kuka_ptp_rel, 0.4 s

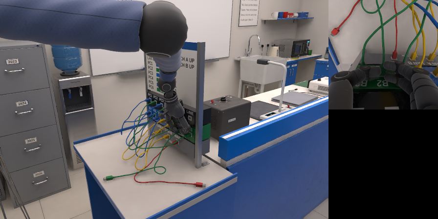R joints 83 42 -104 96 -57 -20 51, 861 -236 968, 32 6 -94, 2 100 7, 6, tips 0 -17 159, 15 10 163, -15 14 162. Torso joints 907. Base. Camera 181 -1051 1464, 55 76 -34, 80 -59 -2

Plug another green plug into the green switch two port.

PTP_REL {A1 0.03, A2 -0.16, A3 0.11, A4 -0.42, A5 -0.03, A6 0.17, A7 -0.22}
GRIP(0.0)
